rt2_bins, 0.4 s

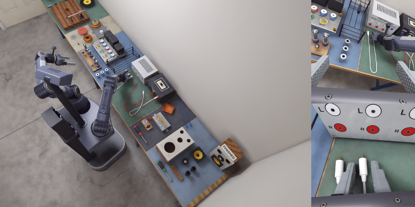R 610 127 16, 73 5 -68, 6 -100 -1, 25. L 209 359 388, 76 -24 -61, -5 -95 31, 110. Base. Camera -70 -846 1779, 34 30 -89, 72 -69 4

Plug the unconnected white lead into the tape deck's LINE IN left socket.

0 128 128 128 128 128 128 254 128 128 128 128 128 128 0 128 128 128
